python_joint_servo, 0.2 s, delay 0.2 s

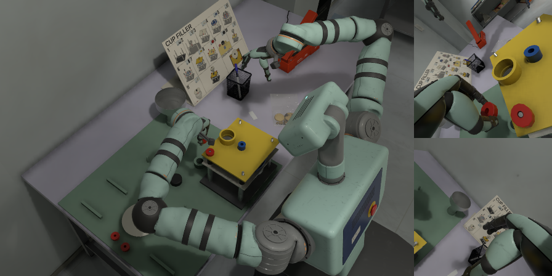R joints 150 93 -105 123 -111 90 -147, 475 -239 1096, 0 0 -100, 100 0 0, 81, tips 13 -10 103, 18 89 104, 3 90 105. L joints 101 52 -68 103 114 -67 21, 513 -3 953, 1 0 -100, -31 95 -1, 13, tips 13 -20 104, 13 -55 106, 6 -37 54. Torso joints 150. Base. Camera -29 643 1993, 40 -49 -78, -78 -62 -1
right.servo_j([2.625, 1.616, -1.826, 2.146, -1.944, 1.563, -2.561])
right.gripper.move(0.081)
right.move_thumb(0.013, -0.010, 0.103)
right.move_index(0.018, 0.089, 0.104)
right.move_middle(0.003, 0.090, 0.105)
left.servo_j([1.763, 0.909, -1.187, 1.806, 1.981, -1.167, 0.362])
left.gripper.move(0.013)
left.move_thumb(0.013, -0.020, 0.104)
left.move_index(0.013, -0.055, 0.106)
left.move_middle(0.006, -0.037, 0.054)
torso.move(0.150)
base.move(0.000, 0.000, 0.000)

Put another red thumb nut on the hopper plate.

left.servo_j([1.906, 0.797, -1.169, 1.872, 2.065, -1.216, 0.470])
left.gripper.move(0.000)
left.move_thumb(0.014, -0.031, 0.102)
left.move_index(0.014, -0.045, 0.103)
left.move_middle(0.006, -0.038, 0.053)
